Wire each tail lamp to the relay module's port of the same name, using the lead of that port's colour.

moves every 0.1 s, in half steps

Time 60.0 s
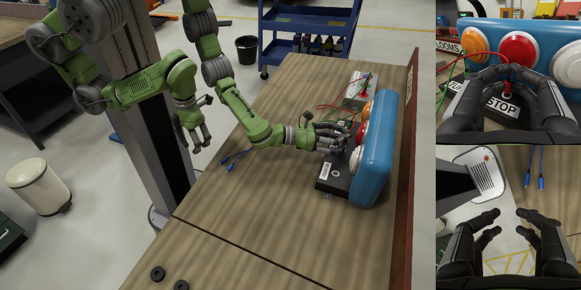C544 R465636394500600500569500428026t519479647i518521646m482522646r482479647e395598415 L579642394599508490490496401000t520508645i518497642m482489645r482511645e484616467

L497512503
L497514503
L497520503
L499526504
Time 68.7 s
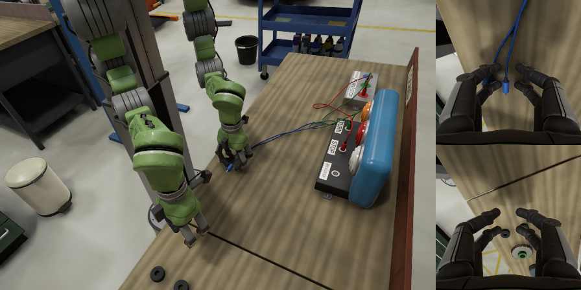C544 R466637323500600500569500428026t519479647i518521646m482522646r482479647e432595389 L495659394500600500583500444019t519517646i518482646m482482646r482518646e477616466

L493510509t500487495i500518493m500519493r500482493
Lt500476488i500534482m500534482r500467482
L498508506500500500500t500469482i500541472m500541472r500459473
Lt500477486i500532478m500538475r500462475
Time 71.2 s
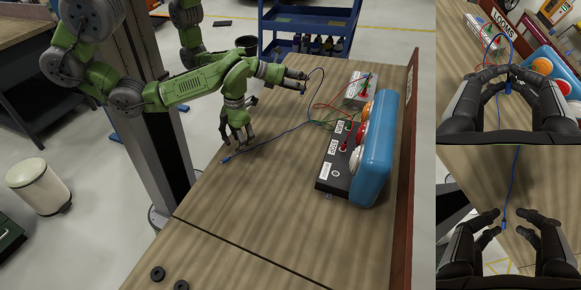C544 R498647403499600498565499424026t519479647i518521646m482522646r482479647e423598407 L561625451592538500521450416000t519508643i518495642m482489644r482511644e457619511

R503516505 L562494553516502471500
R500506500 L562496553516502473500
R500500500 L562496553515504475500i500531478
L563498551515504475500
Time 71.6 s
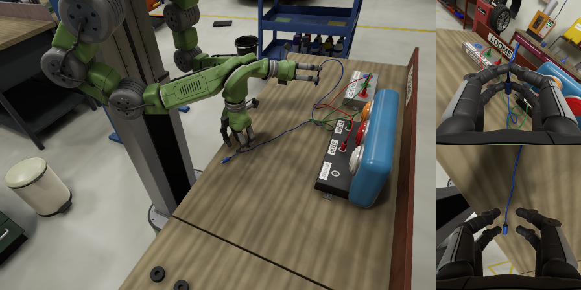C544 R499649404500600500564500423026t519479647i518521646m482522646r482479647e423599407 L574623462598520501510457410000t519508643i518495642m482489644r482511644e452619508

L563498551515504475500
L563500551515504477500
L565502551514506479500
L567502552516508481500
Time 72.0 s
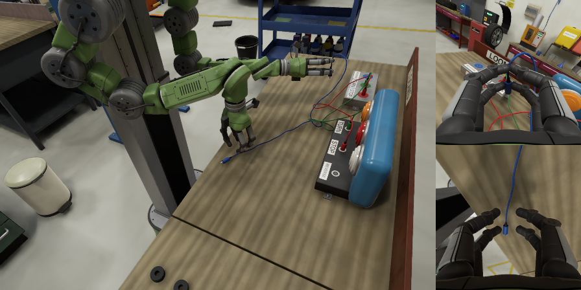C544 R499649404500600500564500423026t519479647i518521646m482522646r482479647e423599407 L588623472600503499500466406000t519508643i518495642m482489644r482511644e454621500

L569502552517510484500
L569504552516510488500
L572506555515512490500
L574508556517514490500
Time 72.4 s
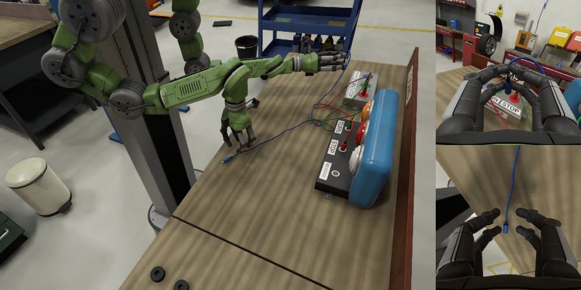C544 R499649404500600500564500423026t519479647i518521646m482522646r482479647e423599407 L604623483599494490489478403000t519508643i518495642m482489644r482511644e465622494

L578512555519518493500
L583518554519520497500
L589526552520522501500
L591534546521522508500
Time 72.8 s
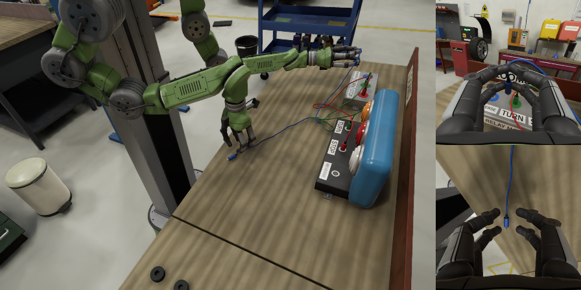C544 R499649404500600500564500423026t519479647i518521646m482522646r482479647e423599407 L622627494597492475474492404000t519508643i518495642m482489644r482511644e486621497

L578538532520520512500
L558540516515514514500
L536532506509508511500
L521522500504506507500
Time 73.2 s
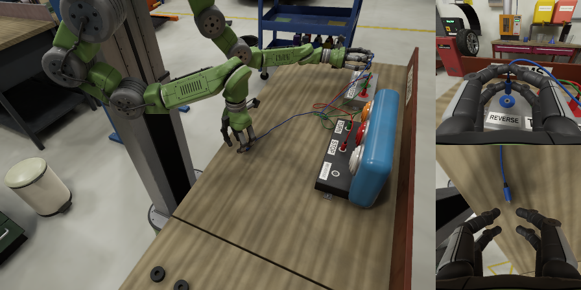C544 R499649404500600500564500423026t519479647i518521646m482522646r482479647e423599407 L636636498593503464464500407000t519508643i518495642m482489644r482511644e505615502

L507510498503502505500
L501502498501500502500
hold
hold
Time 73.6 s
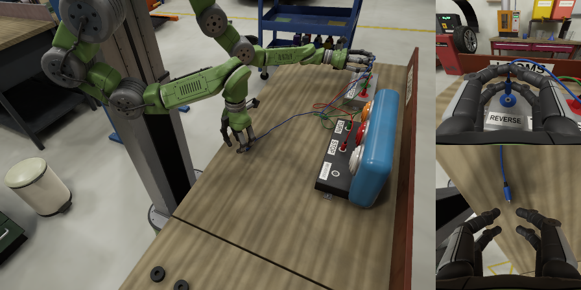C544 R499649404500600500564500423026t519479647i518521646m482522646r482479647e423599407 L637637498593505463463500407000t519508643i518495642m482489644r482511644e507614503

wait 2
R496500499 L497496497
R495500496
L497496497
hold
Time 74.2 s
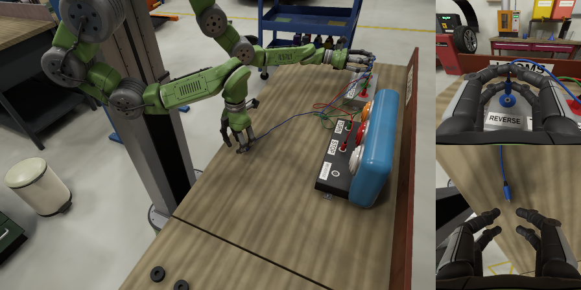C544 R499649404500600500564500423026t519479647i518521646m482522646r482479647e423599407 L637637497593505463463500407000t519508643i518495642m482489644r482511644e507614503

hold
hold
R513504514500492500500 L498504499
R525510528500486500500 L501510498
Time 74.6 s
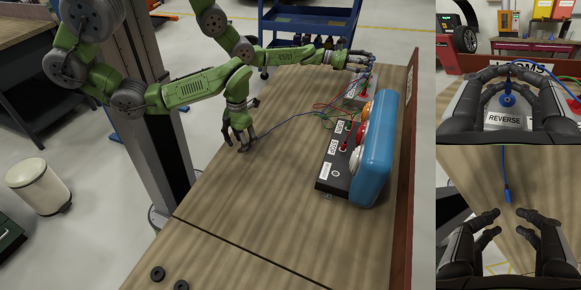C544 R501650406500600500566500425026t519479647i518521646m482522646r482479647e424599407 L637638497593505463463500407000t519508643i518495642m482489644r482511644e507614503

R533512532500484500500 L502514499
R533512532501484498500 L500514500
R530512533501484498500 L498512499
R529514531501484498500 L496506499
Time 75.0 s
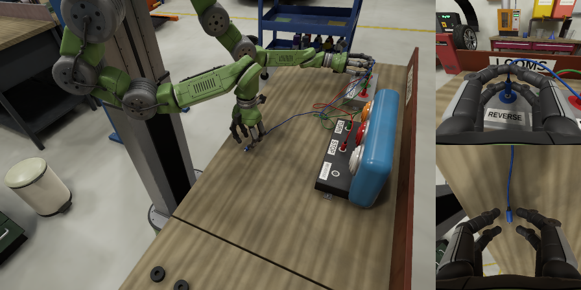C544 R508653413500600500575500434026t519479647i518521646m482522646r482479647e431600407 L638641497593505463463500407000t519508643i518496641m482489644r482511644e508614503

R519520522501490498500 L496504499
R509526511500494500500 L496508499
R503526503 L498508499
R499520502 L496512499
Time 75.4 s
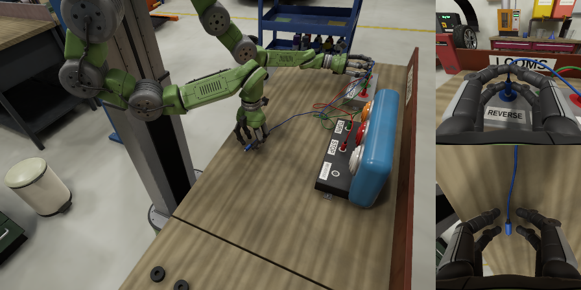C544 R510658415499600500577500437026t519479647i518521646m482522646r482479647e434602408 L638643497593505463463500407000t519508643i518496641m482489644r482511644e509613503

R498514499501500498500 L496518499
R498508499 L496522499
L494526498
L496526499501500502500
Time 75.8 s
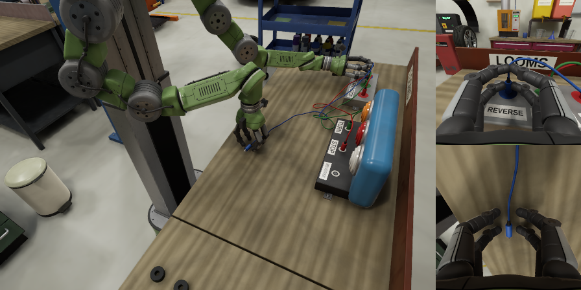C544 R510659415500600500578500437025t519480647i518521646m482522646r482479646e434603408 L638644497593504463463501407000t519508643i518496641m482489644r482512644e511613504

L496532499501500504500
L496536499
R502504501t499499500 L496538499
hold
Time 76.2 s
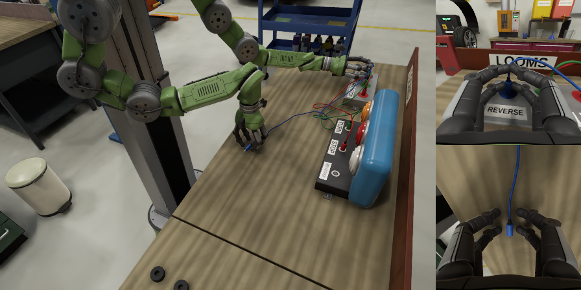C544 R510659415501600500577500437026t518479647i518521646m482522646r482480646e434603408 L638645497593503463463501407000t519508643i518496641m482489644r482512644e512612504

hold
Rt500499500r500498501
Lr500461475
Rm500499501
Lt500476485
Lr500461474
Rm500499500
Rr500498500
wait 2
R504508501t500504500i500497500m500495500r500503500 L496528499i500530479r500461475
R504510501t500509500i500491500m500490500r500510500 L496516499t500476486i500529480m500537476r500462476
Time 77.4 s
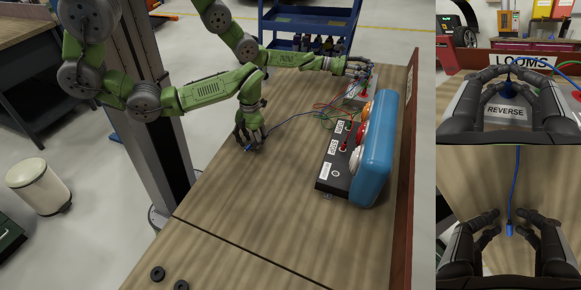C544 R510659415501600500578499437026t518479647i518520646m482521647r482479646e434603408 L638645498593504463463501407000t519508643i518496641m482489644r482512644e512612504

Rt500506498i500492497m500491497r500509497 L498508499498500499500t500477486r500463476
Rt500518492i500474488m500473487r500527488 L498500499497500495500i500529481m500537476
Rt500528485i500461476m500461475r500539476 L498496499t500478487i500528482m500536477r500464477
Rt500528484i500464475m500460473r500540473 L499492498i500527482m500535478r500465478
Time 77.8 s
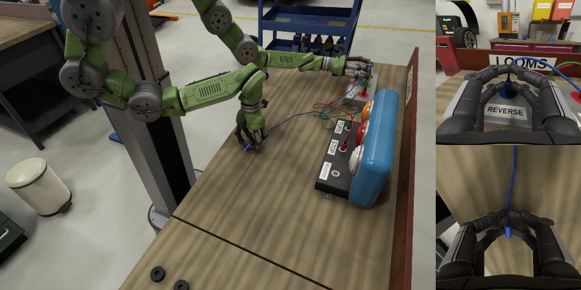C544 R510660415500600500578500437000t518492643i518505642m482511644r482488644e434603408 L638644498593502463463500407000t519508644i518496642m482489644r482512644e510613504

Rt500524486i500468478r500539474 Lt500479488i500526483m500534479r500465479
Rm500462475 Lr500466479
Li500525484m500533480r500467480
Lt500480489i500524485m500533481r500467481
